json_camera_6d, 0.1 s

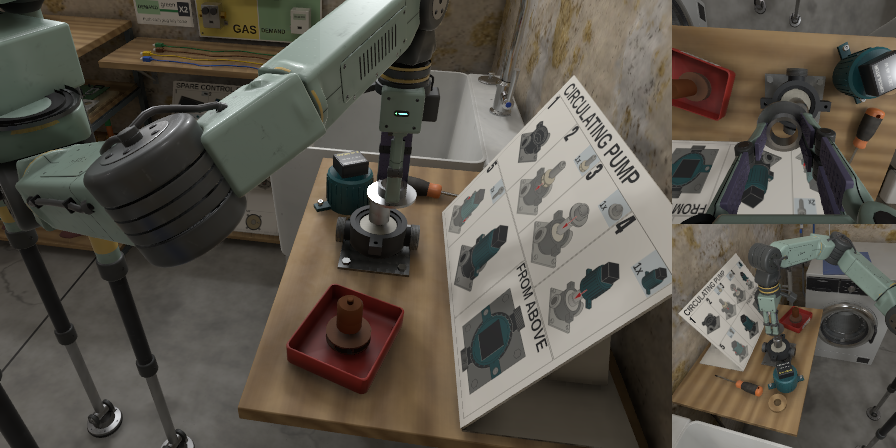R 82 -62 708, -2 81 59, 10 -59 80, 40. Base. Camera 511, 2 -80 -60
{"arm": {"position": [0.082, -0.062, 0.708], "rotation": [-0.995, -0.075, 0.068, 0.099, -0.588, 0.803], "gripper": 0.040}, "base": [0.000, 0.000, 0.000]}

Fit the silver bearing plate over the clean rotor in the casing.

{"arm": {"position": [0.070, -0.069, 0.728], "rotation": [-0.991, -0.100, 0.093, 0.134, -0.590, 0.796], "gripper": 0.029}, "base": [0.000, 0.000, 0.000]}
